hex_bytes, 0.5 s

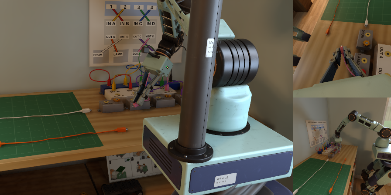R -5 437 1203, -42 78 -46, -74 -1 67, 12. Base. Camera 501, 2 34 94, 100 -6 0

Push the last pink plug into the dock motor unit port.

87882C5E38D63E167AF48800800800
